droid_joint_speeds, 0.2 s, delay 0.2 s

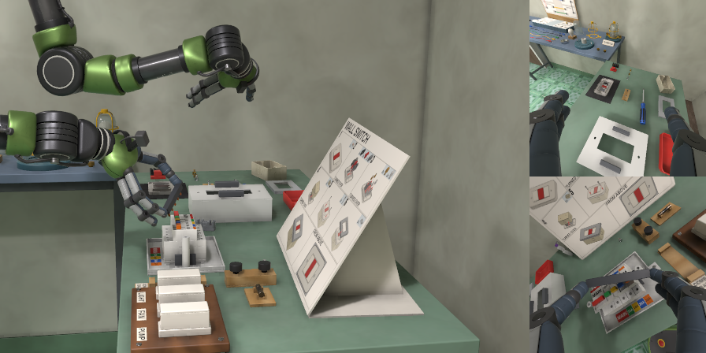R joints -33 -16 99 67 -23 71, 457 52 138, 66 27 -70, -6 -91 -41, 86, tips 0 -49 146, 12 49 147, -12 60 146. L joints 4 9 96 117 87 4, 463 439 282, -50 66 -55, 80 60 0, 126, tips 0 75 145, 12 -74 147, -12 -74 146. Torso joints 823. Base. Camera 887 -1170 468, -19 96 -22, 98 20 2

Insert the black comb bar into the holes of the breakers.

[-0.02, 0.21, -0.07, -0.51, -0.69, 0.24, 0.43, 0.000, 0.000, 0.000, 0.000, 0.000, 0.000, 0.000, 0.000, 0.000, 0.00, 0.00, 0.00, 0.00, 0.00, 0.00, 0.00, 0.000, 0.000, 0.000, 0.000, 0.000, 0.000, 0.000, 0.000, 0.000, 0.000, 0.000, 0.000, 0.00]
